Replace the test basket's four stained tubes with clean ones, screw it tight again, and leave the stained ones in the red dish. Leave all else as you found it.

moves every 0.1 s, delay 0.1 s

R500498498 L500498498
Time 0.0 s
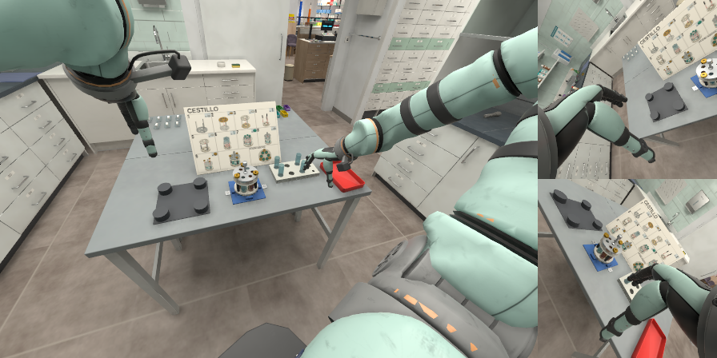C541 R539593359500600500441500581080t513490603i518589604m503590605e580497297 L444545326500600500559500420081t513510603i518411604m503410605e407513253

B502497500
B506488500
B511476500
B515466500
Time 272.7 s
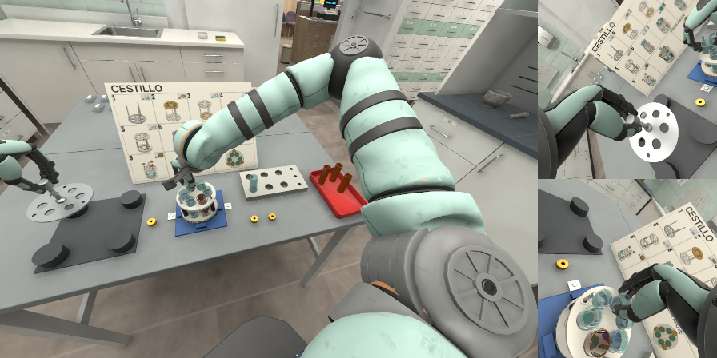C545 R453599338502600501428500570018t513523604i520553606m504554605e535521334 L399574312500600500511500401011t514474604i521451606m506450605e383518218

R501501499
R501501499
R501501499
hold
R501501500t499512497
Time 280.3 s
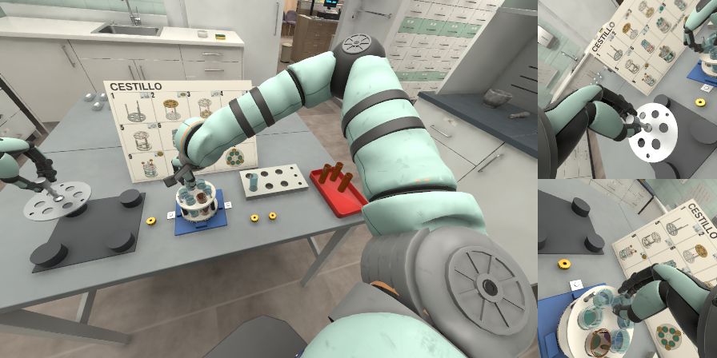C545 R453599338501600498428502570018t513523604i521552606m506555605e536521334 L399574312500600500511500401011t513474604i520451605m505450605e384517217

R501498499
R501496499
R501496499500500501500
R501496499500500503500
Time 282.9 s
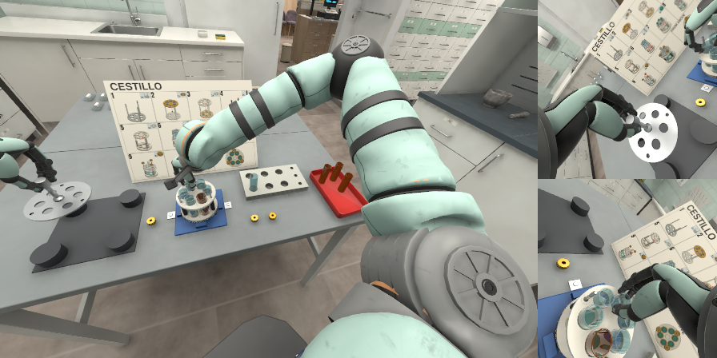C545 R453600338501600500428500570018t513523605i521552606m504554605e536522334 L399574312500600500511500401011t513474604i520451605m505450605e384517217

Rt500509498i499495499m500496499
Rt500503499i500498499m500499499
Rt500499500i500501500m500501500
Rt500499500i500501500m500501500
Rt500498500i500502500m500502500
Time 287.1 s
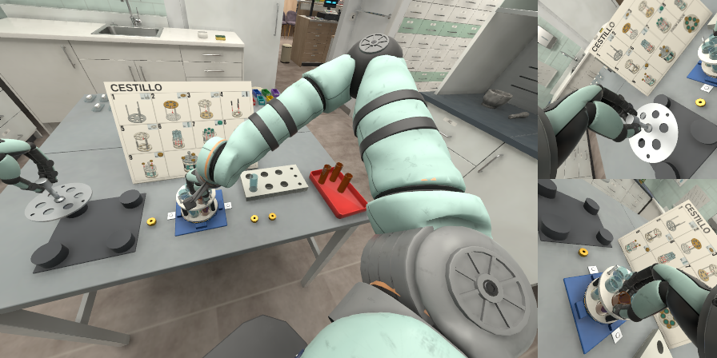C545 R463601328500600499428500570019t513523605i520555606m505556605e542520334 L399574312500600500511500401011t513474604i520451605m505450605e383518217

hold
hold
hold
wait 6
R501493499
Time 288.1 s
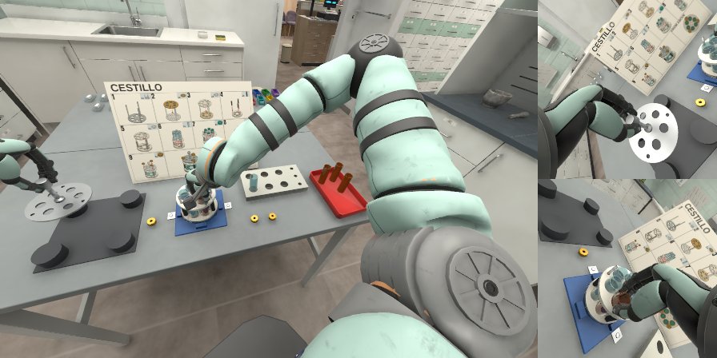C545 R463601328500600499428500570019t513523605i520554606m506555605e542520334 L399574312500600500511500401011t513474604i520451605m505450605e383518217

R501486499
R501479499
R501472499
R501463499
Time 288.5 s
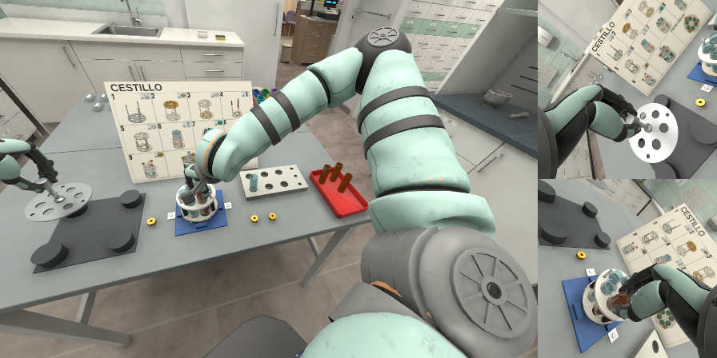C545 R464596328500600500428500570019t513523605i520554606m506555605e544517333 L399574312500600500511500401011t513474604i520451605m505450605e383518217

R502457499
R508458501
R518465504
R534480509
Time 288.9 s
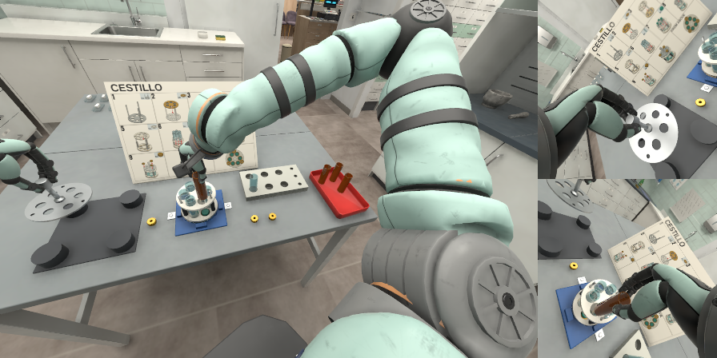C545 R465579328500600500428500570019t513523605i520554606m506555605e551510329 L399574312500600500511500401011t513474604i520451605m505450605e384518217

R547493514
R553500516
R554501516
R554501515
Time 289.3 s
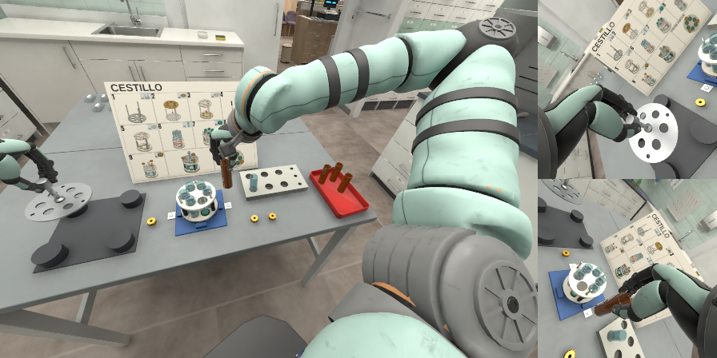C545 R483574334499600499428500570019t513523605i520554606m506555605e573514324 L399574312500600500511500401011t513474604i520451605m505450605e383518217

R553501515
R553500515
R553500515
R553501515t502509498e534529466
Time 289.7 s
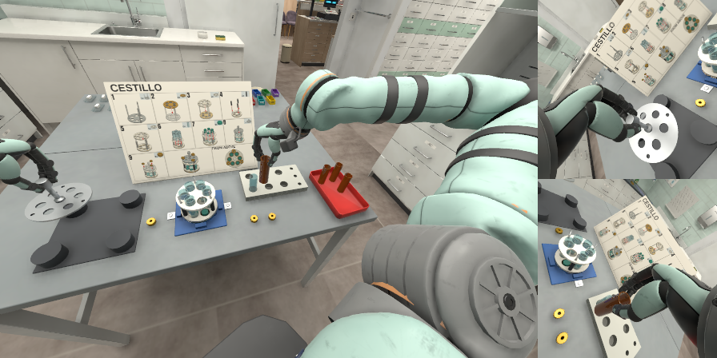C545 R506575340499600499428499569019t513523605i520554606m506555605e597526312 L399574312500600500511500401011t513474604i520451605m505450605e383518217

R553501516e529530466
R553500515e524527466
R554500515e518524468
R554500515e513521472
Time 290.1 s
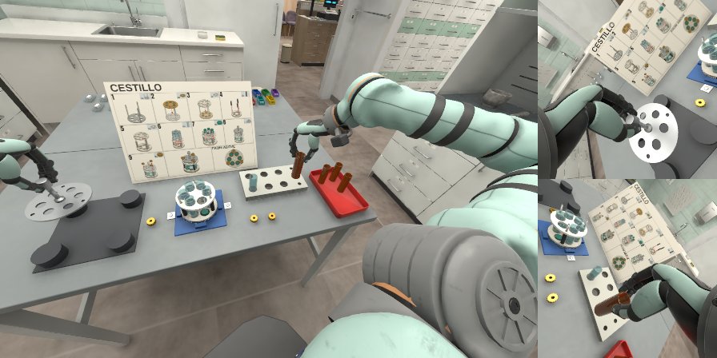C545 R529576347498600499428499569019t514523605i520554606m506555605e611539295 L399574312500600500511500401011t513474604i520451605m505450605e383518218

R553502515500501498500e510518476
R551508514e507509479
R548516513e506498480
R536527510e504489485
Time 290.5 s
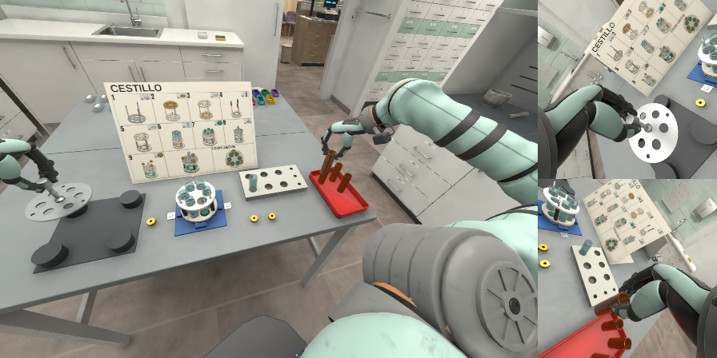C545 R552578354499600499428500570019t514523605i520554606m506555605e615547283 L399574312500600500511500401011t513474604i520451605m505450605e383518218

R522535506e502486492
R510531502e500486498
R503521499e499488501
R501510498e499493502
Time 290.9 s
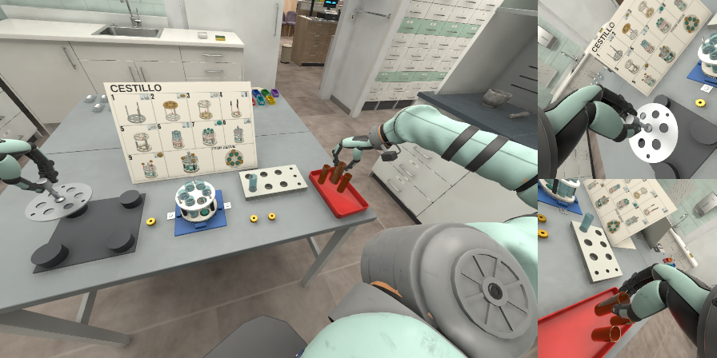C545 R563591357499600499428500570019t514523605i520554606m506555605e616542279 L399574312500600500511500401011t513474604i520451605m505450605e383518218

R500501498501500500500
hold
hold
R500498499
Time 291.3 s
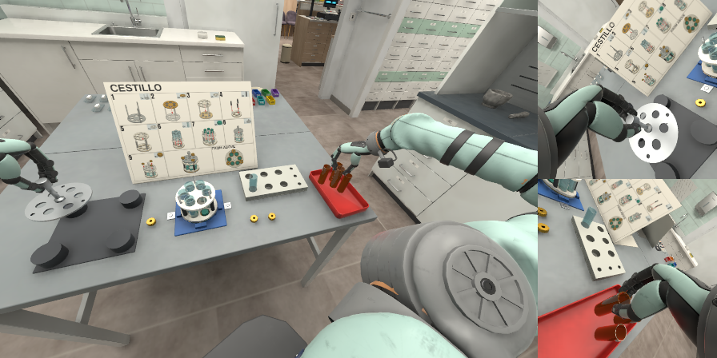C545 R563594357500600500428500570019t514523605i520554606m506555605e616541278 L399574312500600500511500401011t513474604i520451605m505450605e383518218

R500500499
R500508499e499494503
R500516498e497490507
R500517498e497490508
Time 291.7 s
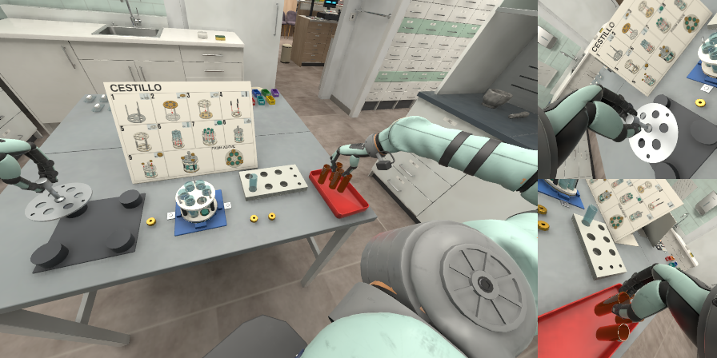C545 R563597357500600500428500570019t514523605i520554606m506555605e616540279 L399574312500600500511500401011t513474604i520451605m505450605e383518218

R500515499e497491508
R500511499e497491507
R500507498e497494506
R500503498
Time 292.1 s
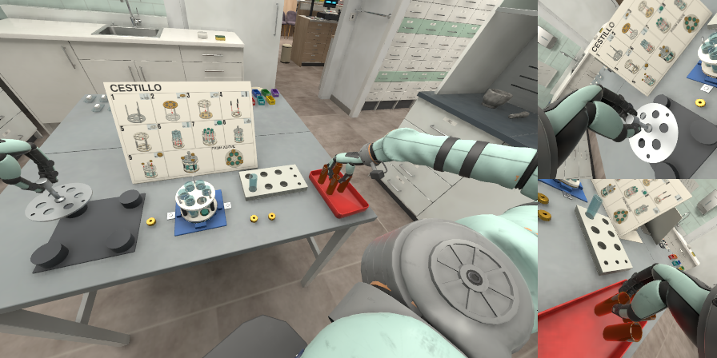C545 R563604357500600500428500570019t514523605i520554606m506555605e615536282 L399574312500600500511500401011t513474604i520451605m505450605e383518218

Rt500509498i500495498m499496498
hold
R500499499
Rt500507498i499497499m500497499
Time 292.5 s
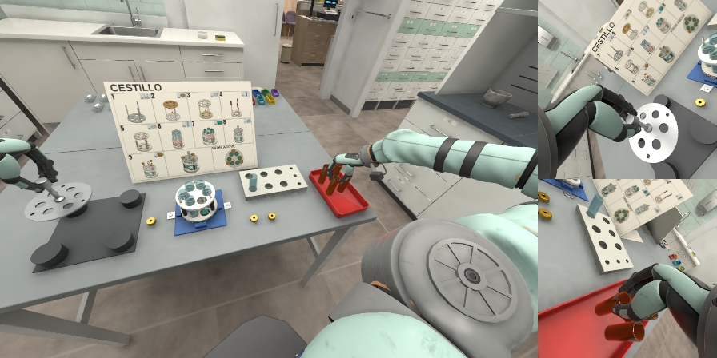C545 R563605357500600500428500570019t513523605i521553605m505555605e615535282 L399574312500600500511500401011t513474604i520451605m505450605e383518218

Rt500502500i500499500m500499500
Rt500499500i500501500m500501500
Rt500499500i500502500
Rt500499500i500502500m500502500
Rt500498500i500503500m500503500
Rt500495500i500507500m500506500
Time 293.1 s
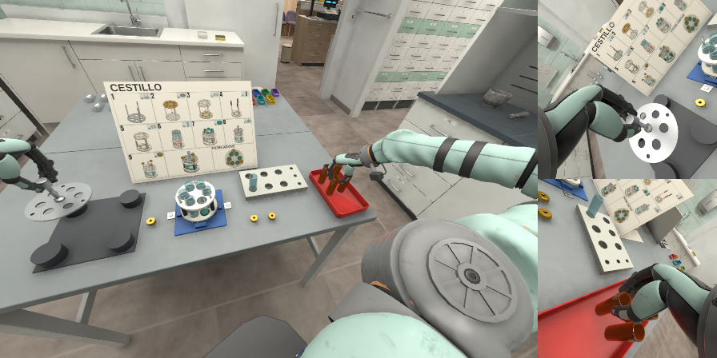C545 R563605357500600500428500570022t513521605i521555605m505556605e615535282 L399574312500600500511500401011t513474604i520451605m505450605e383518218

Rt500494500i500507500m500506500
Rt500496500
hold
hold
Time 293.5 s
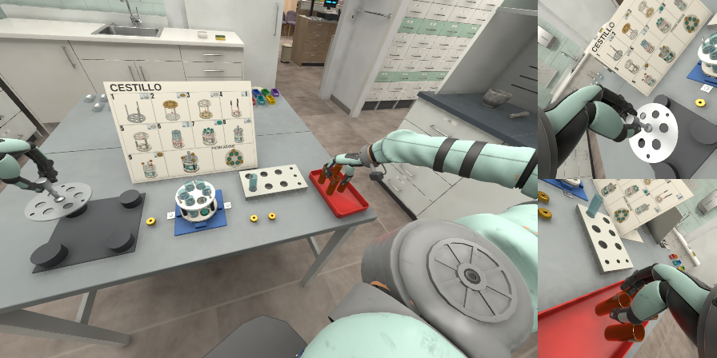C545 R563605357500600500428500570035t513515605i521563605m505563605e615535282 L399574312500600500511500401011t513474604i520451605m505450605e383518218

hold
R500496499i499500500
R500487499
R497478498
R484476497
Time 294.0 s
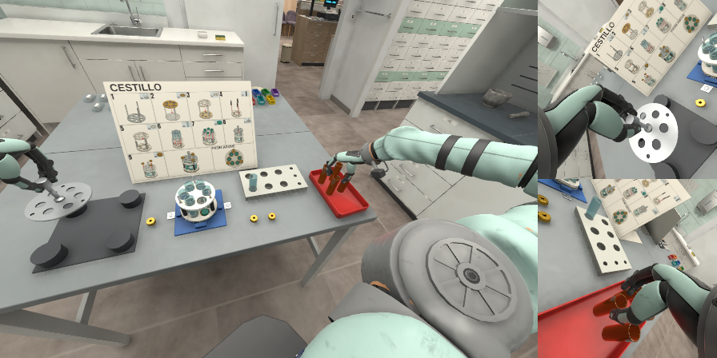C545 R563602357500600500429500570035t513515605i520563605m505563605e615535281 L399574312500600500511500401011t513474604i520451605m505450605e383518218

R469479496
R457488496
R448495496e487493532
R445498495e484496537
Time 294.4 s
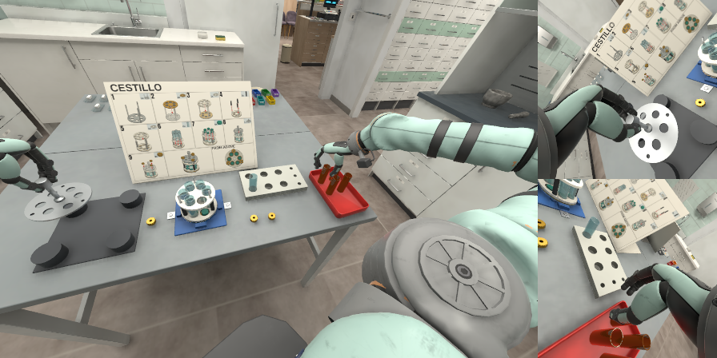C545 R548595356500600500429500570036t513515605i520563605m505563605e613531286 L399574312500600500511500401011t513474604i520451605m505450605e383518218

R445498495
R446497495
R446498494
R445498494
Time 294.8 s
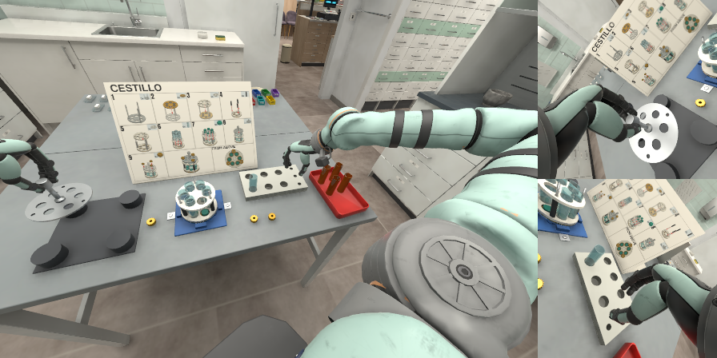C545 R524595355501600500428501570036t513515605i520563605m505563605e604529303 L399574312500600500511500401011t513474604i520451605m505450605e383518218

R445498494
R450501495
R458504496
R474511497
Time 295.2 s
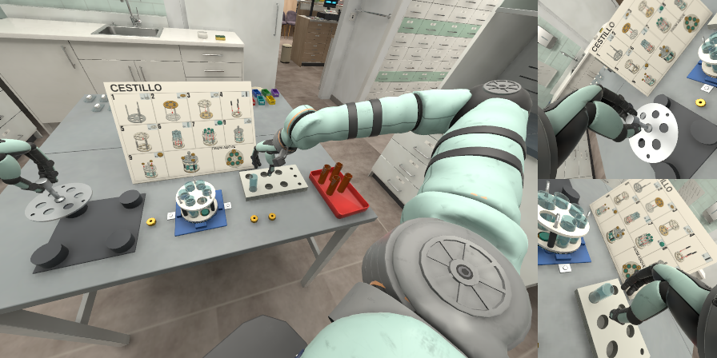C545 R501596353501600500428501570036t513515605i520563605m505563605e589528320 L399574312500600500511500401011t513474604i520451605m505450605e383518217

R491518497e484503511 Lt500490497m500504498
R500518498
R501513499
R501506499
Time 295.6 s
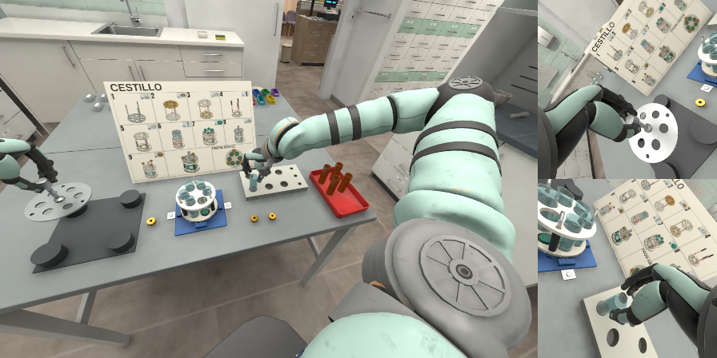C545 R496603353500600500429500570036t513515605i520563605m505563605e581529326 L399574312500600500511500401011t513474604i520451605m505450605e383518217

hold
hold
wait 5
Rt500506500i500495500m500496500
hold
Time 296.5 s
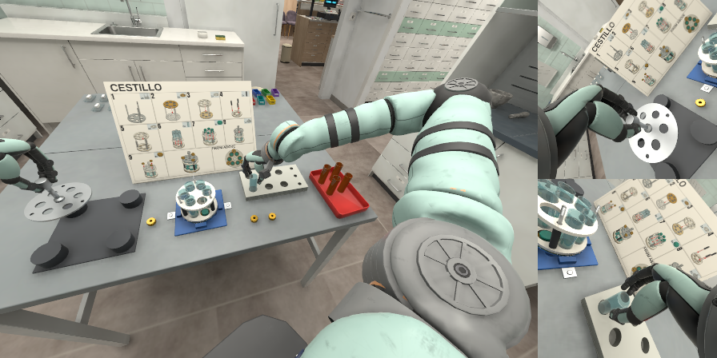C545 R497605353500600500429500570036t513515605i520563605m505563605e581530327 L399574312500600500511500401011t513474604i520451605m505450605e383518217

R501498498t500506500i500495500m500496500
Rt500506500i500495500m501496500
Rt500505500i500495500m501496500
Rt500505500i500495500m500495500
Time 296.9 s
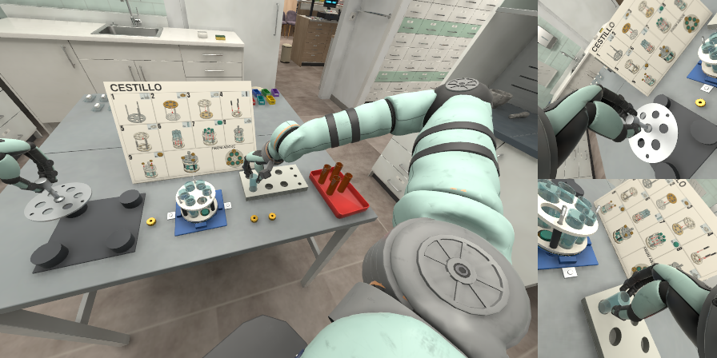C545 R497604353500600500429500570023t513522605i520557605m505558605e581530327 L399574312500600500511500401011t513474604i520451605m505450605e383518217

Rt500502499i500499499m499500500
Rt500507498i500497499m500499499
Rt501512496i499495498m500497498
Rt501514496i499493498m500494498
